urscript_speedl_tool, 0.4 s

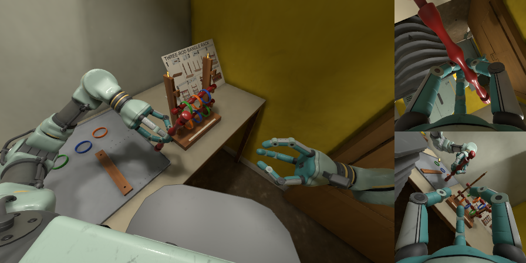R 177 319 204, -94 0 34, 33 -26 91, 42, tips 0 -28 146, 25 14 147, -26 15 147. L -94 342 281, 76 56 -34, 41 0 91, 6, tips 0 20 146, 4 -3 147, -7 -3 146. Base. Head 12 48. Camera 554, 0 75 67, 100 0 0

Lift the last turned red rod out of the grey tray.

speedl(in_tool([0.000, 0.000, -0.001, 0.00, 0.00, 0.00]), a=5) # right
rq_move(180) # right
set_thumb([0.000, 0.000, 0.000]) # right
set_index([0.000, 0.000, 0.000]) # right
set_middle([0.000, 0.000, 0.000]) # right
speedl(in_tool([-0.113, 0.024, 0.087, 0.00, 1.35, -0.09]), a=5) # left
rq_move(255) # left
set_thumb([0.000, 0.000, 0.000]) # left
set_index([0.000, 0.000, 0.000]) # left
set_middle([0.000, 0.000, 0.000]) # left
set_base([0.000, 0.000, 0.000])
set_head([0.00, 0.00])
